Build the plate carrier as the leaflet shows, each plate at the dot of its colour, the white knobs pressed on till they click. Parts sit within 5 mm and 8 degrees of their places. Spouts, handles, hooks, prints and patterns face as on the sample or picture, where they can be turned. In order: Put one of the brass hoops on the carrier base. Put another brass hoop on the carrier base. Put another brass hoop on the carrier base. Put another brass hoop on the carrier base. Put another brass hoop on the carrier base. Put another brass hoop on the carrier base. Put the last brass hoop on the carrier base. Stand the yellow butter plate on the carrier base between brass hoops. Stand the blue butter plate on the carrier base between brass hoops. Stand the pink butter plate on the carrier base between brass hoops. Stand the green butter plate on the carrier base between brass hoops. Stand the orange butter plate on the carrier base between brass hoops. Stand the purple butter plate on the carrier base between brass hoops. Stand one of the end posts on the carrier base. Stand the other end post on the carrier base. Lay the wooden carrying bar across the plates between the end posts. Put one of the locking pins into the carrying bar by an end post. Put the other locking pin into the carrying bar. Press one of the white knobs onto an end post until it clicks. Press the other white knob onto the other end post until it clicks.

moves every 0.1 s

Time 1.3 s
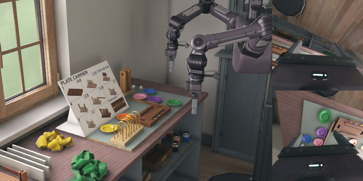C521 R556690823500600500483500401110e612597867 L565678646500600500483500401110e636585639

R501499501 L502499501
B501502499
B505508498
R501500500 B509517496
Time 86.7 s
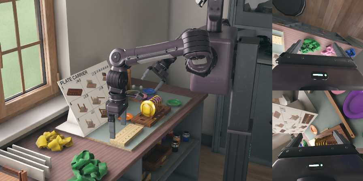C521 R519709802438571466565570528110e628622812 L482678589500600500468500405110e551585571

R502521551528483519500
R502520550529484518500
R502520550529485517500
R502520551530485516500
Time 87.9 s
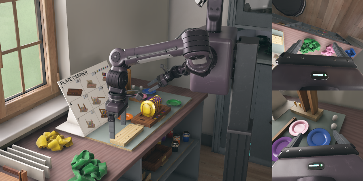C521 R521735857415553499499500600110e607639815 L482678590500600500468500405110e551585571

hold
hold
hold
hold
hold
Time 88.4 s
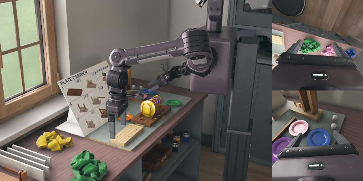C521 R521735857415553500500500600110e606639815 L482678590500600500468500405110e551585571

R500500499
hold
hold
hold
R501499499
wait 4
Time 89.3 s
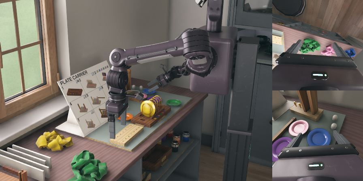C521 R521735857415553500500501600110e606639815 L482678590500600500468500405110e551585571

R501502500
R501505501
R501509500
R501511500
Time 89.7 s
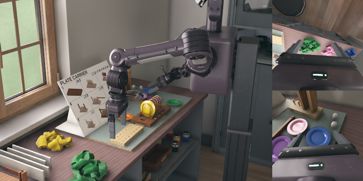C521 R521738857415553499500501600110e605642814 L482678590500600500468500405110e551585571

R501511500
R501509500
R501505499
hold
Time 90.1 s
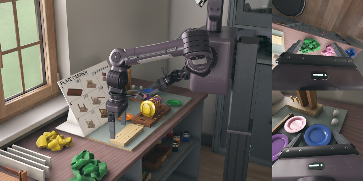C521 R521741858415552500500500600110e603646813 L482678589500600500468500405110e551585571

hold
R501500500500500500479
hold
hold
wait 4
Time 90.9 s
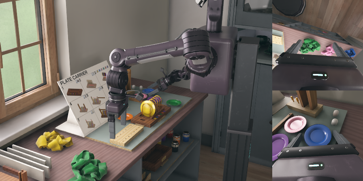C521 R521741858415552500500500600110e603647813 L482678589500600500468500405110e551585571

hold
hold
hold
hold
R501500499500500499493
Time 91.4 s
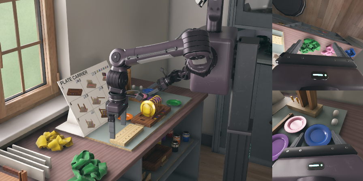C521 R521741858415552500500500600093e603647813 L482678589500600500468500405110e551585571

R501500499500500499504
hold
hold
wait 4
R501495498499500500500
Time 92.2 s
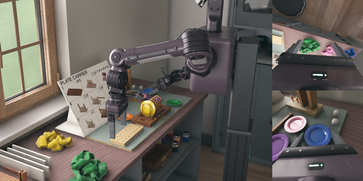C521 R521741857415553500500500600093e603646813 L482678589500600500468500405110e551585571

R501489495497501499500
R500481488492503498500
R500478478485505496500
R500476465478509493500
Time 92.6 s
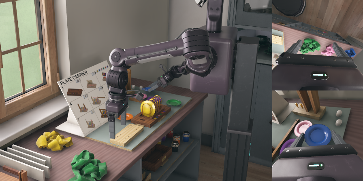C521 R521734850418557496507518598093e609636815 L482678590500600500468500405110e551585571

R500476455473511490500
R499475449470513488500
R499475448469514487500
R500476448470515486500
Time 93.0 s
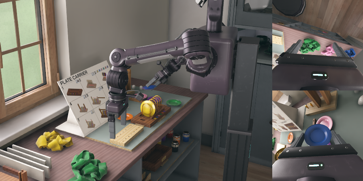C521 R521723828427566484533555577093e622626814 L482678589500600500468500405110e551585571

R500476450471516485500
R500476450472517484500
R500476450473517483500
R500476450475518482500
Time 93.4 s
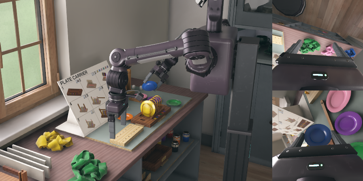C521 R520713806438574472564567537093e628623812 L482678589500600500468500405110e551585571

R500477450476518481500
R500477449476519480500
R500478449477520479500
R500481450479520478500
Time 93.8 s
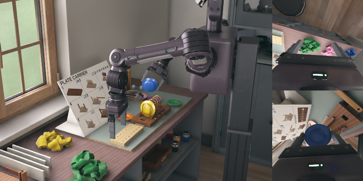C521 R520703784452579462587549492093e625623813 L482678589500600500468500405110e551585571

R500485449479520477500
R501491450481520477500
R501498454484519478500e470503506
R501504463488516482500e472503505
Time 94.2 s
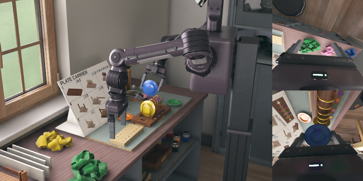C521 R519701763467581452590512457093e614624816 L482678589500600500468500405110e551585571

R501508474491512487500e477502504
R501510486495506493500
R501508495498502498500
hold
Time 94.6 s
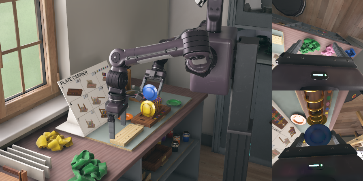C521 R519705757470581449586500450093e608625817 L482678589500600500468500405110e551585571

R501501500
R501500500500500500500
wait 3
R501499501
hold
hold
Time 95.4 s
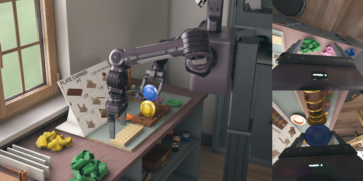C521 R519705757470581449586500450093e608625817 L482678589500600500468500405110e551585571

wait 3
R502503501
R502508502
R502512501
R502516501
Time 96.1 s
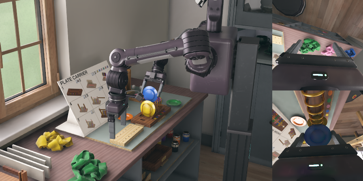C521 R520708757470581449586500450093e607626817 L482678589500600500468500405110e551585571

R501521500
R500525499
R500527499
R500526499
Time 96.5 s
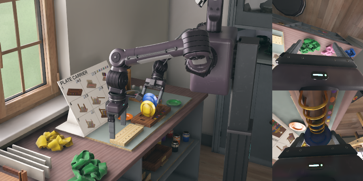C521 R519719757470581449586500450093e603629816 L482678589500600500468500405110e551585571

R500520498498500501500
R501514498498500502500
R501511499498500502500
R501508499
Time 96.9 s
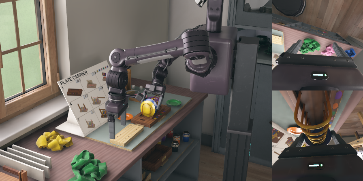C521 R519727756469579447586500450093e601632816 L482678589500600500468500405110e551585571

R500504500
R501503500
hold
hold
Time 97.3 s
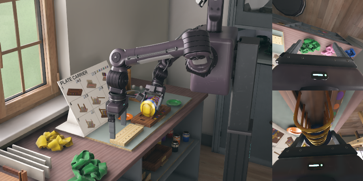C521 R519727756468578447587501450093e601632816 L482678589500600500468500405110e551585571

hold
R502502500500501499517
hold
hold
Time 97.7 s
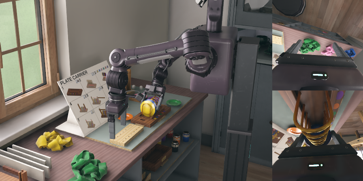C521 R519727756468578447586500449093e601632816 L482678589500600500468500405110e551585571

hold
hold
hold
R501497501
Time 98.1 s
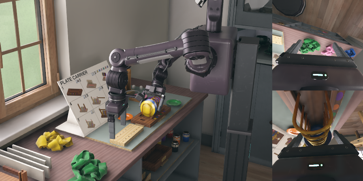C521 R519728756469579447586500449110e601632816 L482678589500600500468500405110e551585571

R503492504
R504486507501499501500
R504478511502496504500
R503470516503493507500
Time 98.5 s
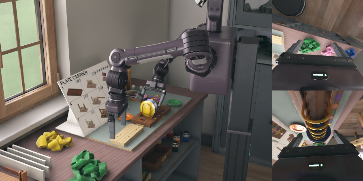C521 R520720760468579447588505453110e605630816 L482678589500600500468500405110e551585571

R500464522506489512500
R497461526510484517500
R495466530512480520500
R494474533514478522500
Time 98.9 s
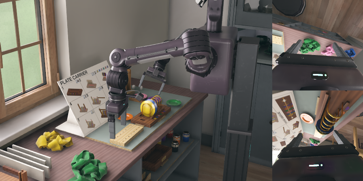C521 R518705772460577451592535480110e616625816 L482678589500600500468500405110e551585571

R493487535516477523500
R493498535517477524500
R493508535518477524500
R493515536519477523500
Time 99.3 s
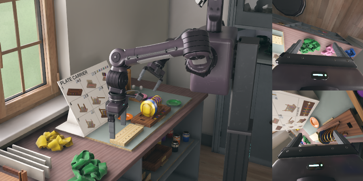C521 R515705788450574455573564524110e621624815 L482678589500600500468500405110e551585571

R493519536520478522500
R493520535522478522500
R494520534523478522500
R493520535523479522500
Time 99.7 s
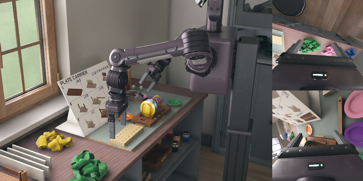C521 R512714804440570461535567566110e618625815 L482678589500600500468500405110e551585571

R493520535523480521500
R493520535525480520500
R494520536526481520500e482506503
R494520535526481519500e478509502
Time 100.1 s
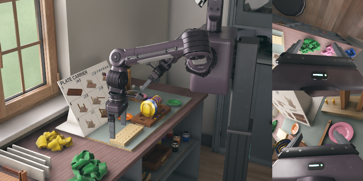C521 R509724820431564467493540591110e612628816 L482678589500600500468500405110e551585571

R493519533526483518500
R495523530524485516500
R496521524519488512500
R497518516514492508500
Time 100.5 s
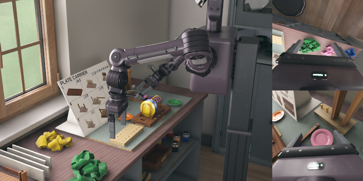C521 R506733832425559471468505594110e603635816 L482678590500600500468500405110e551585571

R499510508507496505500
R501502502502499502500
hold
hold
